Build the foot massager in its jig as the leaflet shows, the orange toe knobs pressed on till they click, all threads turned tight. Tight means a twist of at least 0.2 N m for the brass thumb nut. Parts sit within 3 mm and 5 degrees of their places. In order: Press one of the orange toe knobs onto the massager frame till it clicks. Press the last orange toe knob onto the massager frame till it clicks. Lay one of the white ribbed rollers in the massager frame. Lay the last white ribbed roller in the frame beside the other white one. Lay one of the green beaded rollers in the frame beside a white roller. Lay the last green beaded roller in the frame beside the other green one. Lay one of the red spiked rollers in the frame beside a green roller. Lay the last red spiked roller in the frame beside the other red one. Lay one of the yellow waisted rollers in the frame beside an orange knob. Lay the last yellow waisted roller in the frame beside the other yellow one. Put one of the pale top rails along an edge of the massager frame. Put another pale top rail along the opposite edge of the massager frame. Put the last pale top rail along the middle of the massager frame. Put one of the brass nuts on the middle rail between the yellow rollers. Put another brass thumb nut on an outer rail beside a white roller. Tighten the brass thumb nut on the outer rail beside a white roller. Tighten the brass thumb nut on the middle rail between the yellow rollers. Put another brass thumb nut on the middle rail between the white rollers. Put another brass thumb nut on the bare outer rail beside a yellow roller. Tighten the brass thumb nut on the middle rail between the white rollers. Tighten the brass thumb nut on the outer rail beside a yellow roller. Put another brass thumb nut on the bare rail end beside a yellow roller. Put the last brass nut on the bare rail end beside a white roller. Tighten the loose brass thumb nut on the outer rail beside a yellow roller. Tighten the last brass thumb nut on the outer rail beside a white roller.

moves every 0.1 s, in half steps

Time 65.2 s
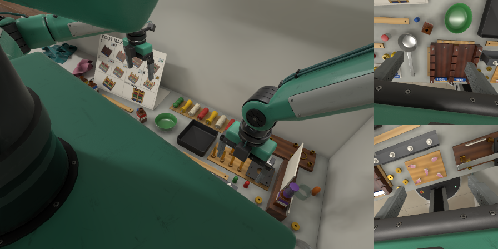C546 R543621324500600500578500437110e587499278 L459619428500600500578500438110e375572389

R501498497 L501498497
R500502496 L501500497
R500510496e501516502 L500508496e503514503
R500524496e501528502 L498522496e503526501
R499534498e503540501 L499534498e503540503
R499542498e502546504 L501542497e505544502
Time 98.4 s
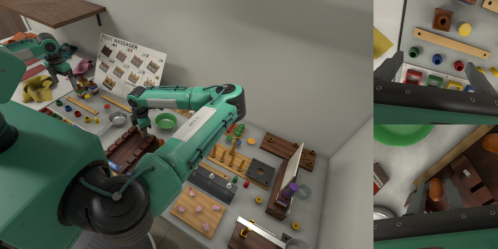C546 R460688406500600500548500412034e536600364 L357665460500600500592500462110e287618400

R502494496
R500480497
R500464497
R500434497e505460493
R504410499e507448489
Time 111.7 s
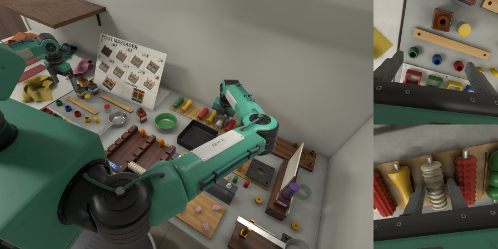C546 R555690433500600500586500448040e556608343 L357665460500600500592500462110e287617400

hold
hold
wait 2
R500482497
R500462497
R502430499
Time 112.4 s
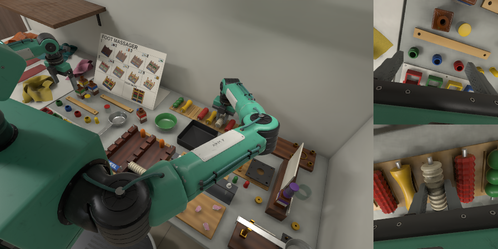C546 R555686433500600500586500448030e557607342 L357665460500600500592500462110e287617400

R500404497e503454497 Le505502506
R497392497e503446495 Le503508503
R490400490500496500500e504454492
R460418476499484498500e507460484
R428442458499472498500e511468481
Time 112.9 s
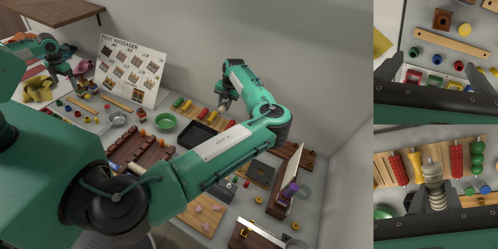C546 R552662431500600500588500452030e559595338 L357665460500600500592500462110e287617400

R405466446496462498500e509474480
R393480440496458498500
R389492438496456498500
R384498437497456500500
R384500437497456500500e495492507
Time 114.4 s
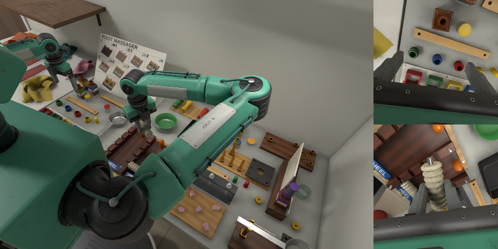C546 R464657384509599495577496564030e544585355 L357665460500600500592500462110e287618400

R395514441494460502500e423510567
R406530445494464502500
R417548451496468501500
R442568467497478500500
R468580480498486501500
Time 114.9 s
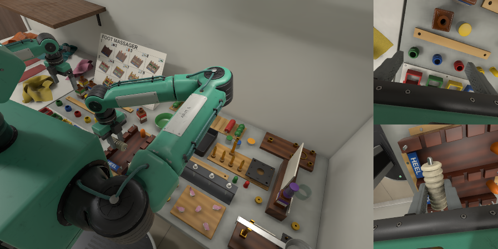C546 R441668372511599494554499584030e524591371 L357665460500600500592500462110e287618400

R488568489
R499544496
R502520499
hold
R500498497
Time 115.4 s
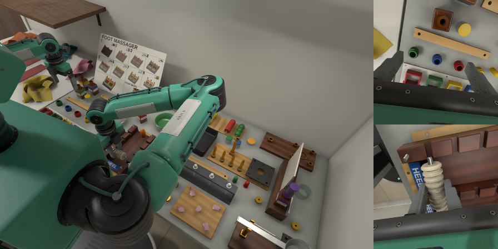C546 R439679371510599494552500586030e522599373 L357665460500600500592500462110e287618400

hold
hold
R502506499
R502514499499500498500
R499514498
R497512500
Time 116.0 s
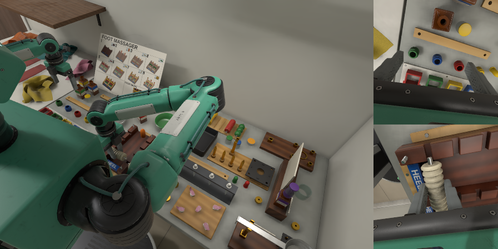C546 R439681371511599493552500585030e521600373 L357665460500600500592500462110e287618400

R499512498501500502500
R500512497504500505500
R500516497506500511500
R500518497509500514500e524510488
R502514499507500512500e523508487
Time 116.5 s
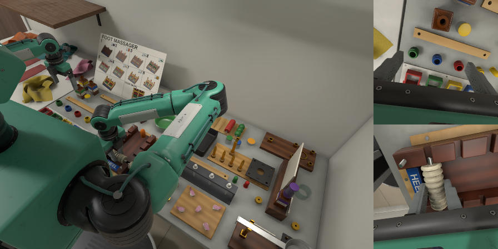C546 R439685371505600497552500586030e524603372 L357665460500600500592500462110e287618400

R502508499505500509500
R500504497504500505500
hold
R500500497
hold
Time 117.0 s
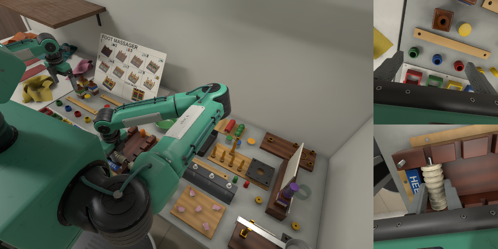C546 R439686371501600500552500586030e527604370 L357665460500600500592500462110e287618400

R500500497500500500510
R500500497500500500505
hold
R502496499
R502492499
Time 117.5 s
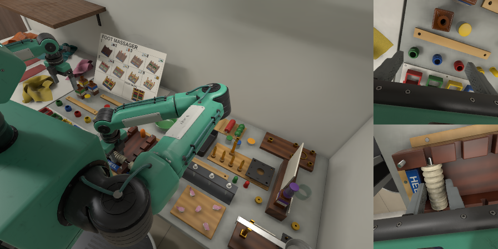C546 R439687371501600499552500586035e527604370 L357665460500600500592500462110e287618400

R502478499
R500462497
R500432497
R503408500
R513404516500508500500
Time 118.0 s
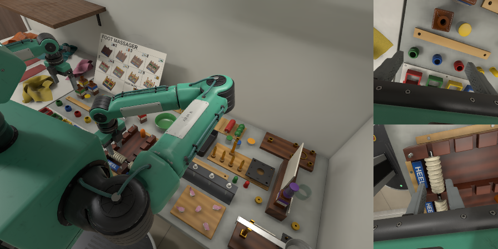C546 R439670372501600500552500585035e528596369 L357665460500600500592500462110e287618400

R527422537500518500500
R547448570500534500500e537466470
R564468595500546500500e540480467
R571484610500552500500e539496471
R572492611500554500503e529504479
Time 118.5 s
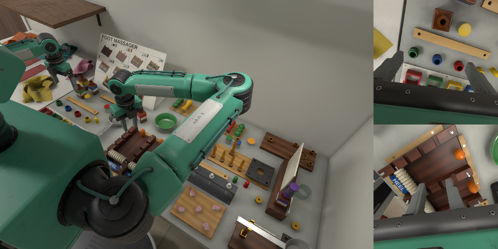C546 R453660394500600499579500561036e537589362 L357665460500600500592500462110e287618400

R571498610502554499500e514504489
R571500610502552499500e506506495
R570500608502552499500e503512500
R571500610502554499500e493512508
R572500609502552499500e484512515
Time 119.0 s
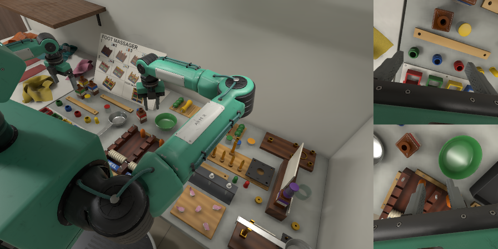C546 R472660423500600499599500517038e539590361 L357665460500600500592500462110e287617400

R571500610502552499503e475514523
R569500611503554500500e469510525
R570502608503552500500
R570504608502552499500
R566510604502550499500
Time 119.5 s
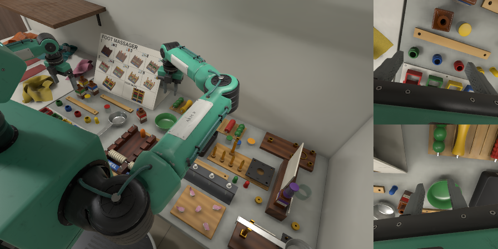C546 R491661453499600499595500469041e531594368 L357665460500600500592500462110e287618400

R559528592502544499500
R549546576502538499500
R531568547503524497500e436548536
R511578520e459548520
R501568502e478540510
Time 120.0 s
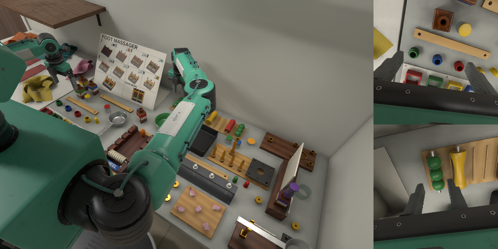C546 R500676467500600499586500449041e516605376 L357665460500600500592500462110e287618400

R499548496502500499500
R499524496
hold
hold
hold
hold
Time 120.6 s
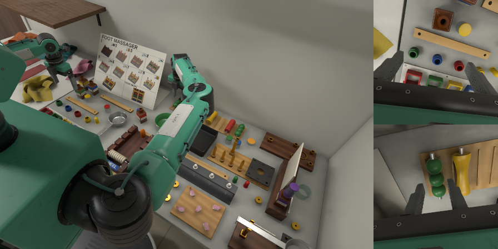C546 R499681467500600500586500449041e515609376 L357665460500600500592500462110e287617400

hold
hold
R502496496
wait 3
R502506496
R502516496
R501530494
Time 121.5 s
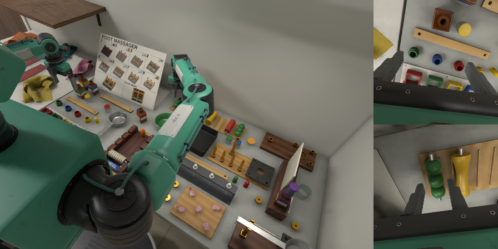C546 R500682467500600500586500449041e515609376 L357665460500600500592500462110e287617400

R501538494
R502534496
R502522496
R502512496
R502506496501500502460
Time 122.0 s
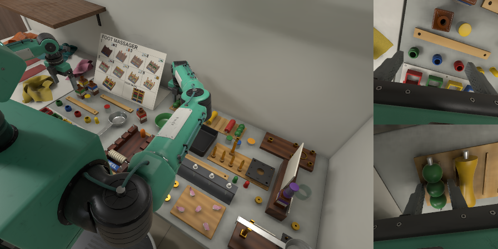C546 R500690466500600500586500449041e514614376 L357665460500600500592500462110e287617400

hold
R502498496500500500500
hold
hold
hold
R500484497
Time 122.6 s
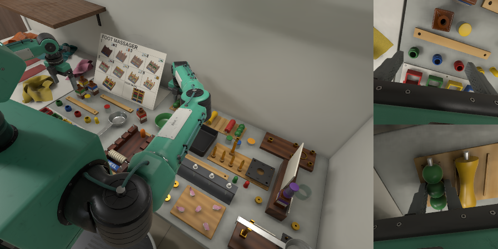C546 R500690467500600500586500449030e514614376 L357665460500600500592500462110e287617400

R500464497
R500430497
R501404494e508446504
R499392493
R496396488500496500500
